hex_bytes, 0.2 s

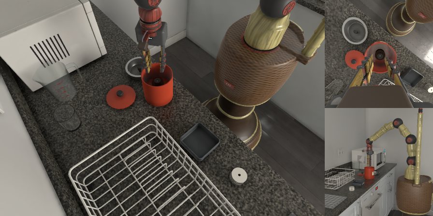R -52 581 563, 0 100 1, 97 0 -24, 40. Base. Camera 1666, -4 84 54, 100 4 0

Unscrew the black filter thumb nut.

7CC83A8247FF815992B2E800800800
